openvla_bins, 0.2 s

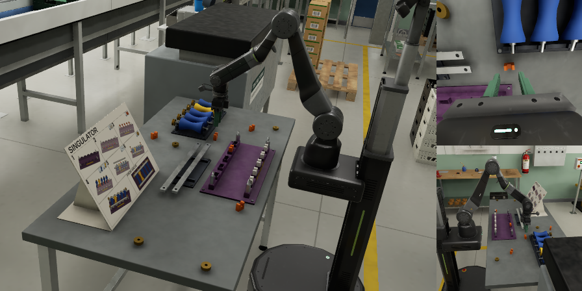R -4 -107 2082, -9 89 44, 23 -41 88, 40. Base. Camera 916, 9 -89 -44

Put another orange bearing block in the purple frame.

127 138 134 128 128 128 93 128 128 128
